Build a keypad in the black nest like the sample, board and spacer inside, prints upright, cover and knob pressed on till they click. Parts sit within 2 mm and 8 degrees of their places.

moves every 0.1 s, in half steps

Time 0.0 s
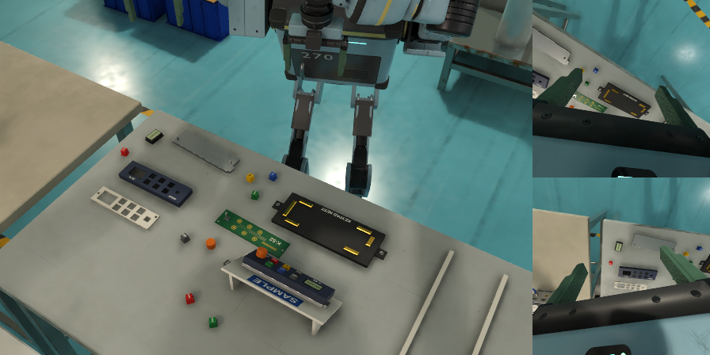C548 R425685541500600499598500481110e425652615 L519695503499600499598501480110e593664509

hold
B502501498
B506505494
B512511489
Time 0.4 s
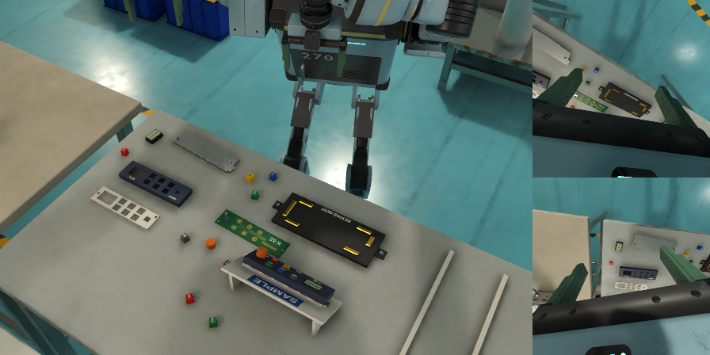C548 R425685541500600499598500479110e426652615 L518695502499600499598500479110e592664507

B518517484
B524521479
B529525474
B533528470
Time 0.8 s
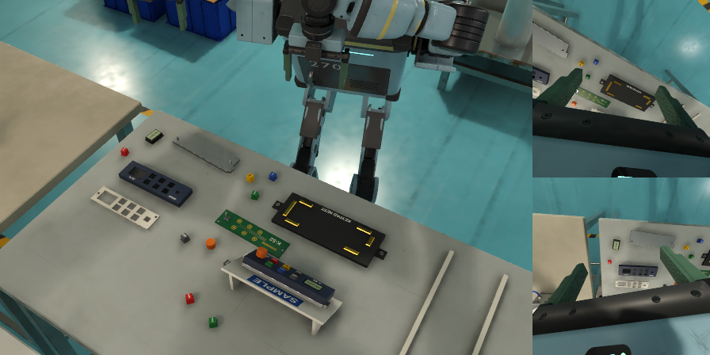C548 R428685537500600499597500474110e433652610 L519695492499600499596501473110e593664493

B536531467
B539533465
B540534463
B541534463
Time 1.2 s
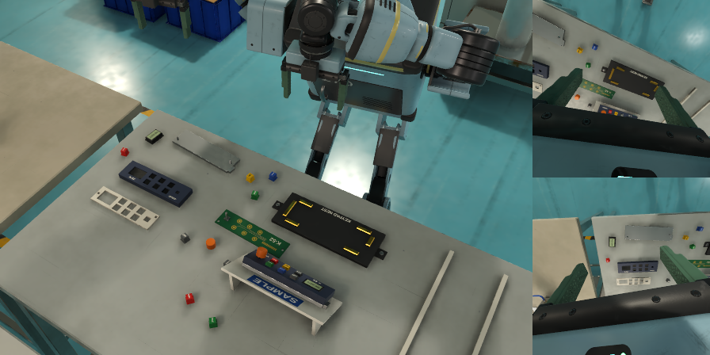C548 R432685529500600499593500462110e445652603 L517695474499600500592501462110e590664469

B541534463
B539533465
B537531467
B533529470
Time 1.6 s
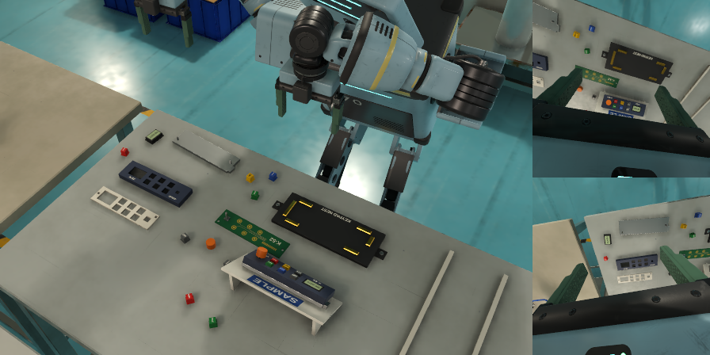C548 R434685522500600499589500454110e455652594 L514695459499600500588501453110e586664445

B529525473
B525521477
B520517482
B514513487
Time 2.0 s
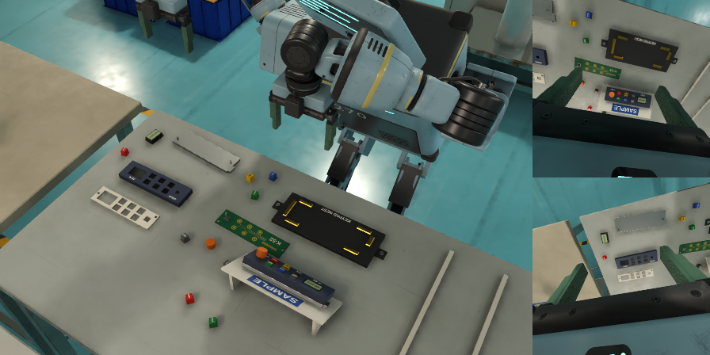C548 R436685517500600499585500447110e462652587 L510695448499600500585501447110e581664429

B507507493
hold
hold
hold
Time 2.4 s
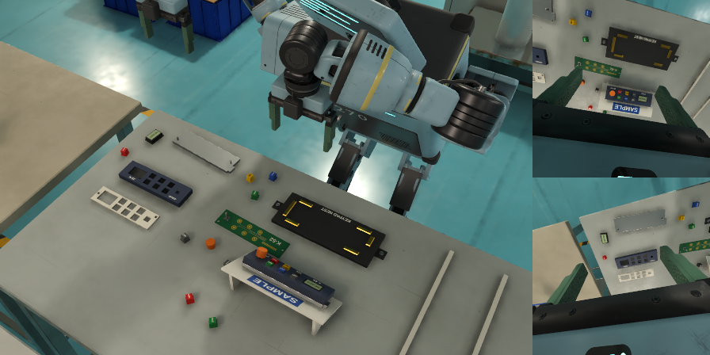C548 R436685517500600499584500446110e463652586 L509695448499600500584501446110e580664427

hold
hold
hold
hold
E505502
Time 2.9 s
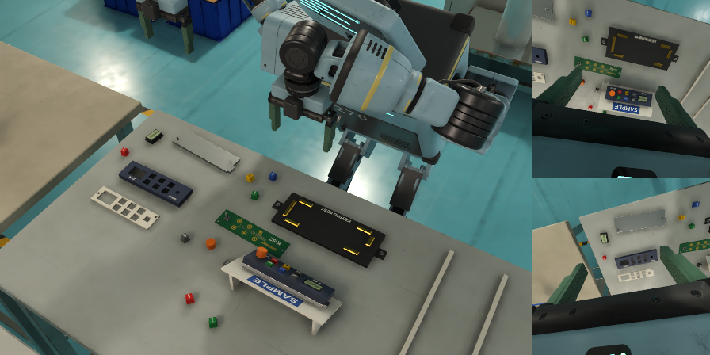C548 R436685517500600499584500446110e463652586 L509695448499600500584501446110e580664427

E526509
E554519
E576527
E578528
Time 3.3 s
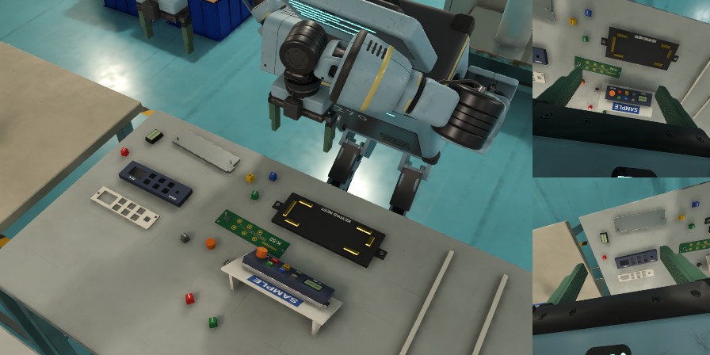C548 R436685517500600499584500446110e463652586 L509695448499600500584501446110e580664427

E559521
hold
hold
hold
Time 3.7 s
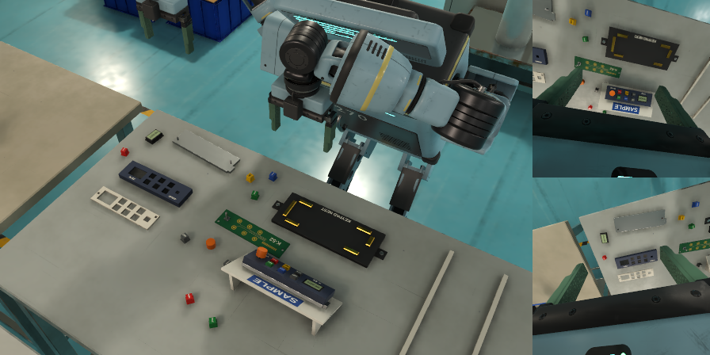C548 R436685517500600499584500446110e463652586 L509695448499600500584501446110e580664427

hold
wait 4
R498502505
R495504512
R490508521497498499500
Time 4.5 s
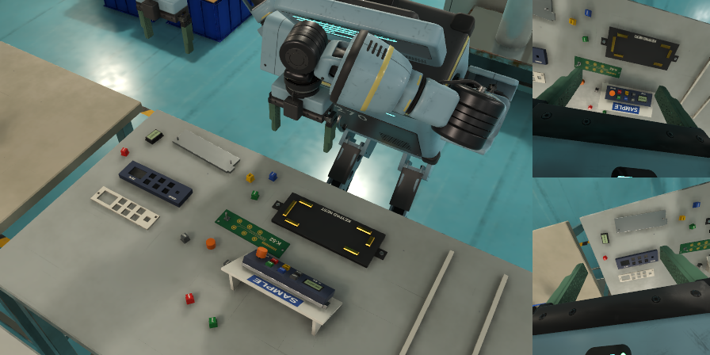C548 R435685518500600499584500446110e463653587 L509695448499600500584501446110e580664427

R487512527496498497500e499516525
R485516532496498497500e501518529
R485520537496496497500e496526533
R485526541496494496500e494534537
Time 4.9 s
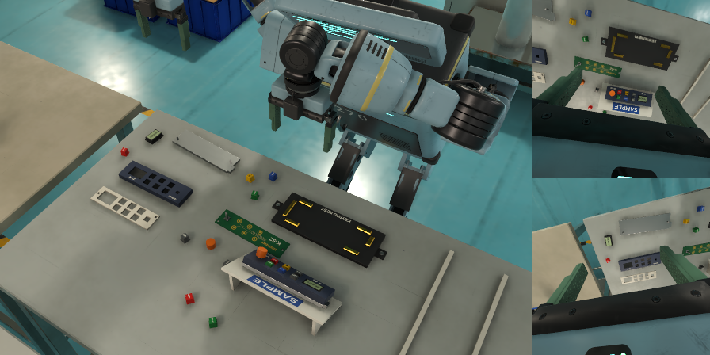C548 R432689525502600496586497448110e462657594 L510695448499600500584501446110e580664427

R483530542496492496500e492538538
R485536541496490496500e490542538
R487544540495488494500e487550538
R488550535495486494500
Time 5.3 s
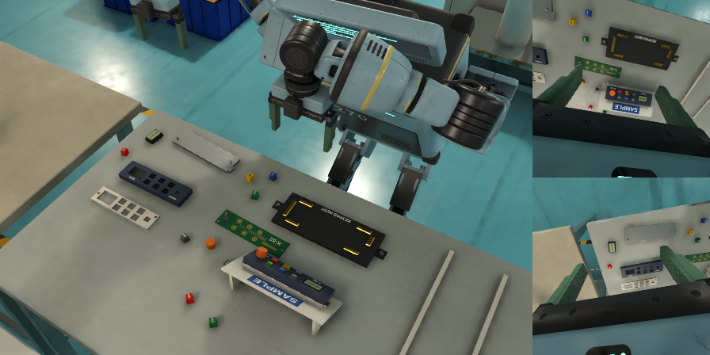C548 R429697534506600492589491455110e460667603 L509695448499600500584501446110e580664427

R490554530495484494500
R494560523495480494500
R496562515495476494500e477564521
R501562506495472494500e473568513
